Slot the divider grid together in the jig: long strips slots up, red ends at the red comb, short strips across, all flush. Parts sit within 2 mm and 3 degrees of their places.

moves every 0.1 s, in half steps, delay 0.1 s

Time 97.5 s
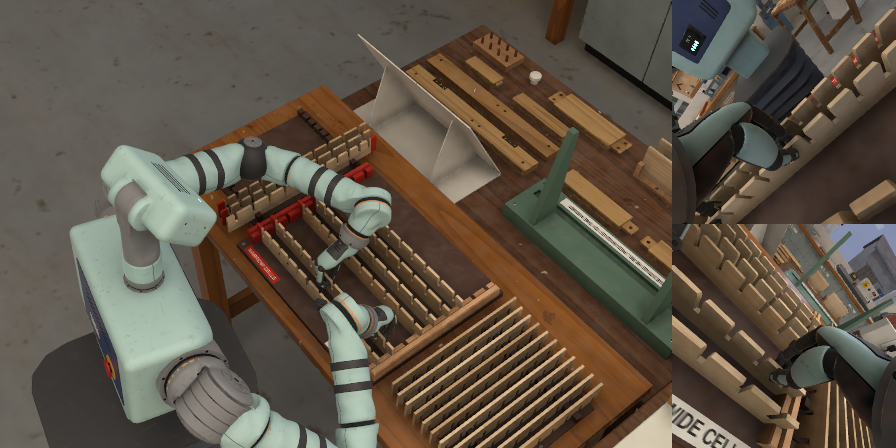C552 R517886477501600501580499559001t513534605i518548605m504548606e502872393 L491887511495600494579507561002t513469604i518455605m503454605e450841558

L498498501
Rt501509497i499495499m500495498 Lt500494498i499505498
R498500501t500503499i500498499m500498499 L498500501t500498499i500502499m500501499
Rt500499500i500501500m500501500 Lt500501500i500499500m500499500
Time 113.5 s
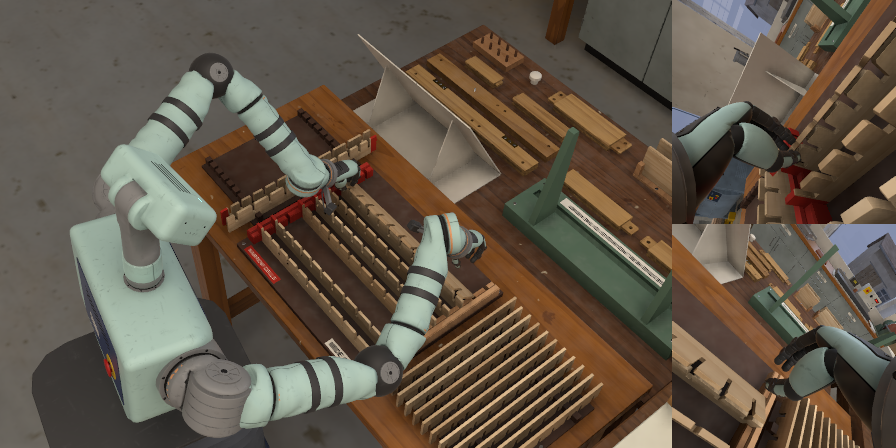C552 R563869511499600500580500560020t513523604i518555605m503556605e513845432 L503883576506595531423525441007t513472605i518453606m503453606e432796573

R491502492508500491500 L508488504t501489497i499509497m500505498
R488504489511500488500 L508488506
R485506488513500487500 L508488506
R485508488515500487500 L511488507501502502500
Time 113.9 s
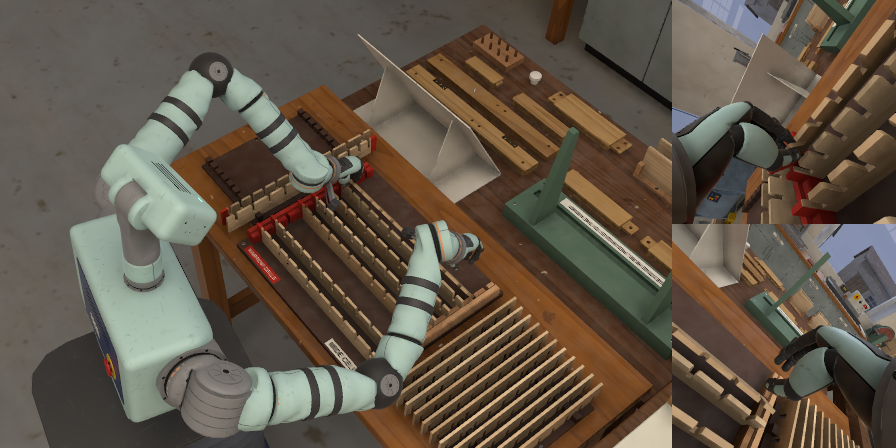C552 R561870510507600506580491560020t513523604i518555605m503556605e513850428 L505881577506595531423524441002t513470604i518455605m503455605e432796572

R486508490514500485500 L511490507
R487506492511500488500 L510490505500502500500
R489504493510500491500 L506492504
R494502494 L503494503
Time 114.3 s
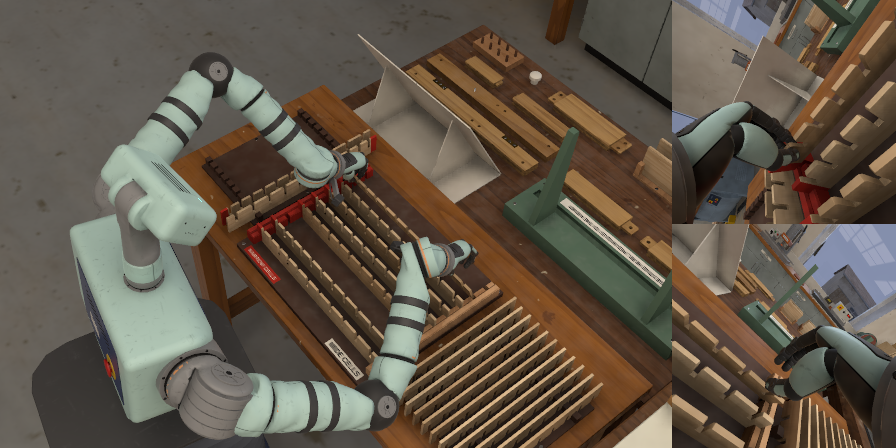C552 R559872509516598514578479559020t513523604i518555605m503556605e512857421 L507880579505595531422524442002t513470604i518455605m503455605e432795572

hold
hold
hold
R496510499503500497500
R496526499506502494500
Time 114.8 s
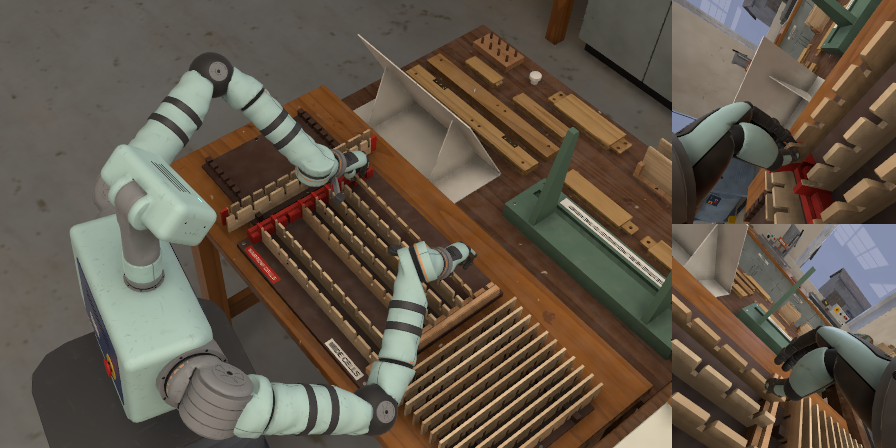C552 R559873508518597517578476558020t513523604i518555605m503556605e511858419 L508879580506595531422524442002t513470604i518455605m503455605e432795572

R498528501506502494500
R501524502 Lt500491497
R503522501
R503518501
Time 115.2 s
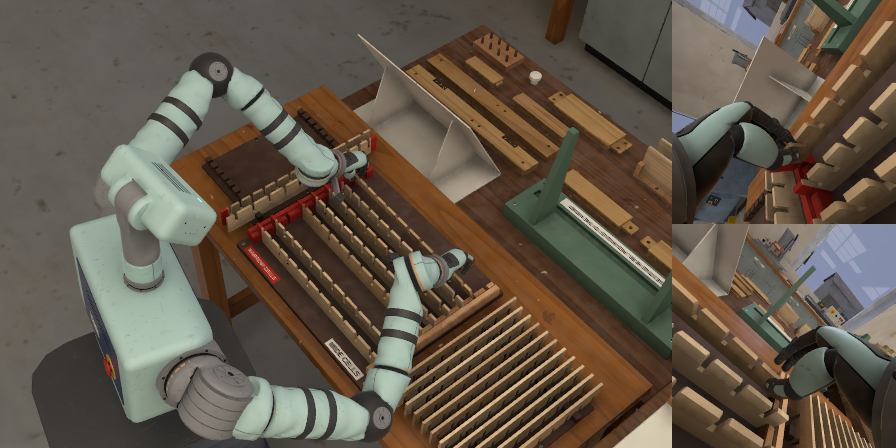C552 R559879509521596520577471556020t513523604i518555605m503556605e509862418 L508879579506595531422524442002t513470604i518455605m503455605e432795572

R501508502
hold
hold
Rt500502500i500498500m500498500
Rt500504500i500495500m500496500
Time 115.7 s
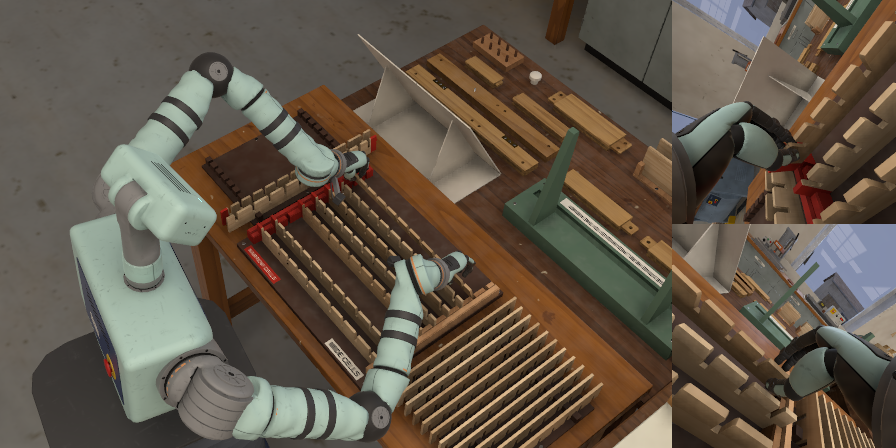C552 R560882510521596520577471556020t513523604i518555605m503556605e508863419 L508879580506595531422524442002t513470604i518455605m503455605e432795572

Rt500504500m500496500
Rt500504500i500495500m500496500
Rt500504500i500495500m500496500
Ri500495500m500496500
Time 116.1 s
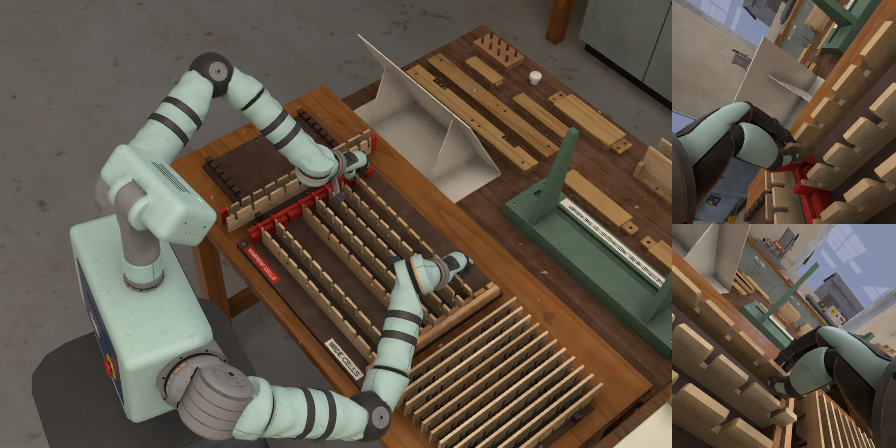C552 R560882510521596520577471556012t513527604i518550605m504552605e508863419 L508879580506595531422524442002t513470604i518455605m503455605e432795572

Rt500504500i500495500m500495500
Rt500504500i499494500m500495500
Rt500502500i499500499m500495500
Ri499497498m500500499
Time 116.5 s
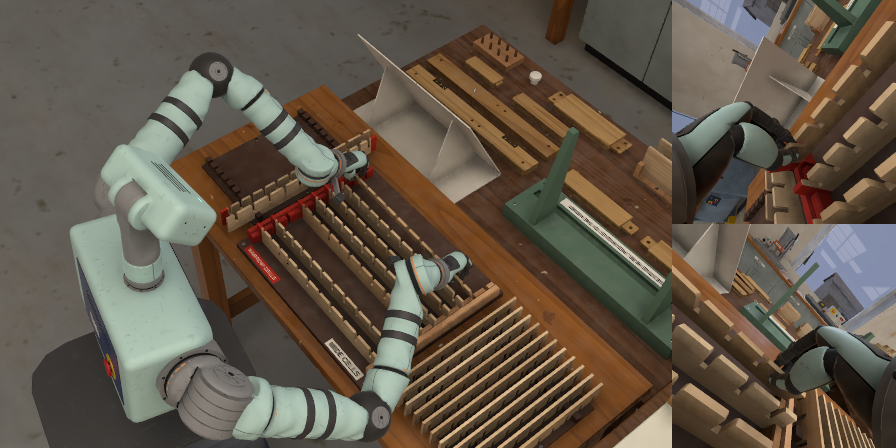C552 R560882510521596520577471556004t513530604i518546606m504547605e508863419 L508879580506595531422524442002t513470604i518455605m503455605e432795572

Rt500506498i500495498m500499499
Rt501511496i500492497m500498498
Rt501511496
R504490501492500507500i499491497m500496498 L503494501494500508500
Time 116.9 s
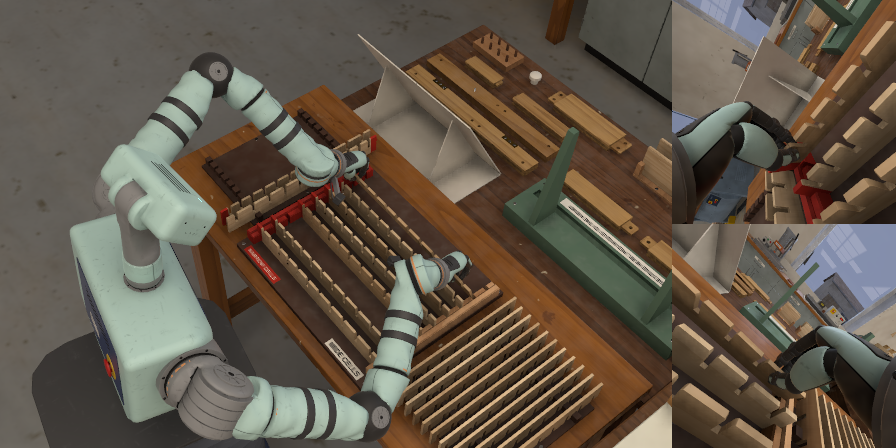C552 R560882510521596520577471556003t513531605i518546606m503547605e509863419 L508879580506595531422524442002t513470604i518455605m503455605e432795572

R509482503484500516500 L508490504486500515500
R510480505482500521500 L510490505482500516500
R510480505482500521500 L510492505483500518500
R510482505481498519500 L510492505483500518500
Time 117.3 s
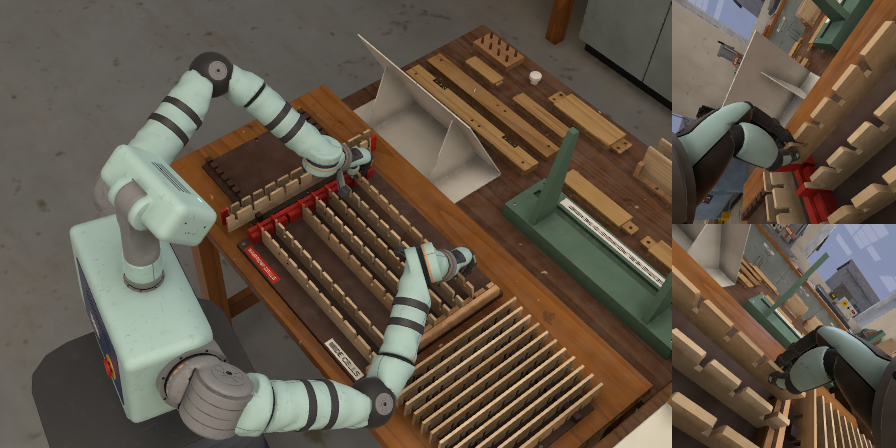C552 R561880510511599511580484558002t513531604i518545606m503546605e511857424 L509879580497597523421512440002t513469604i518455605m503455605e433795572

R509486503483500518500 L509492503484500516500
R504488501489500512500 L506494500490500509500
R499492498
hold
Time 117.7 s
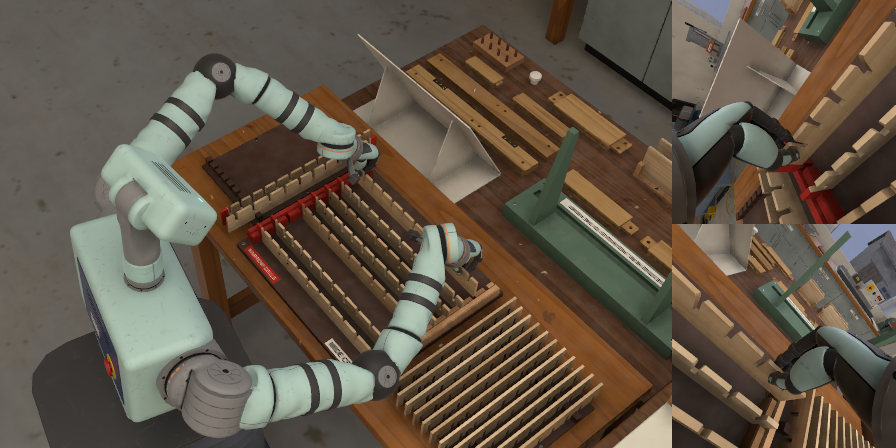C552 R563878511498600499580502560002t513531604i518545606m503546605e512849432 L511878581486598512420496440002t512469604i518455605m503455605e435795571

L497496497
hold
hold
R499498498 L499498498
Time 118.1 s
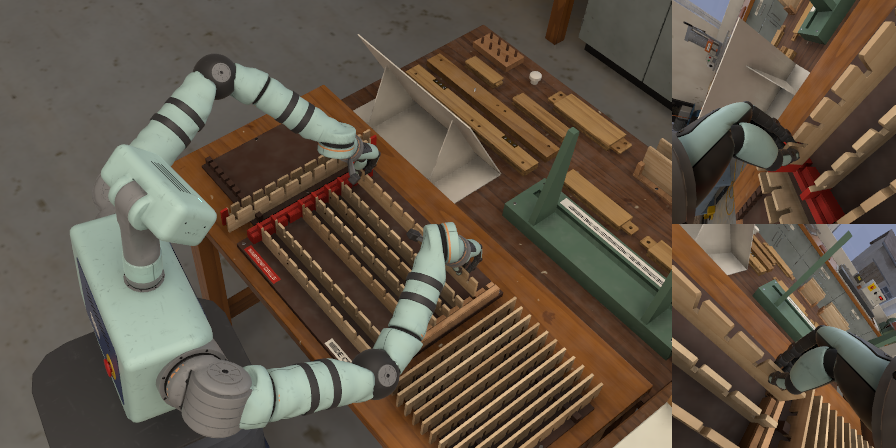C552 R563877511499600499580502560002t513531604i518545606m503546605e512849433 L511878581486598512420496440002t512469604i518455605m503455605e435795571

R499498498501500497500 L499500496501500497500
R499498498
L497498497
R497502497 L497502497
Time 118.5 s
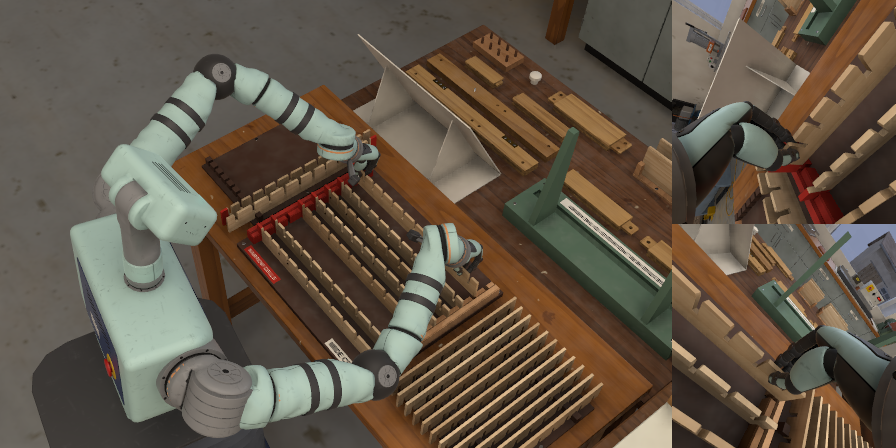C552 R563878511500600499580501560002t513531604i518545606m503546605e512849432 L511879581487598513420497440002t512469604i518455605m503455605e435795571

R497508499 L497508499
R499512498 L499512498
R499514496 L499514498
R497516497 L497516499
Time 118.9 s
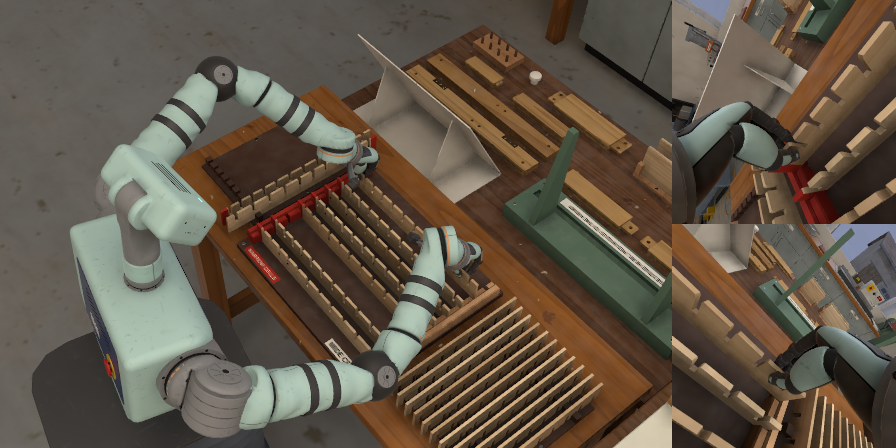C552 R563880511500600499580501560002t513531604i518545606m503546605e512850432 L511881581487598513420497440002t512469604i518455605m503455605e435797571

R497520497t500511496m501498499 L497518497
R497522497 L497520497
R497520499 L499520498
R497510499 L499512498
